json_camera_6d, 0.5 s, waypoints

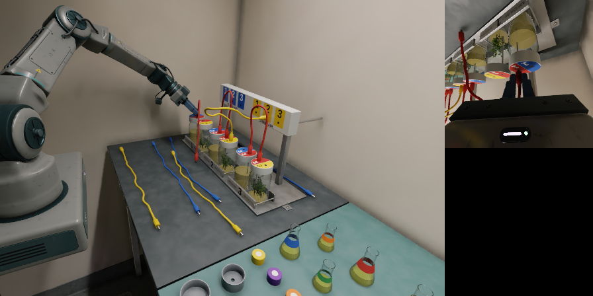R -117 -162 1075, 69 65 31, -1 -42 91, 12. Base. Camera 495, 6 -90 -43
{"arm": {"position": [-0.117, -0.162, 1.075], "rotation": [-0.725, 0.629, 0.281, -0.012, -0.420, 0.908], "gripper": 0.012}, "base": [0.000, 0.000, 0.000]}

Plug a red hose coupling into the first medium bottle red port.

{"arm": {"position": [-0.117, -0.138, 1.088], "rotation": [-0.764, 0.591, 0.260, -0.013, -0.417, 0.909], "gripper": 0.000}, "base": [0.000, 0.000, 0.000]}
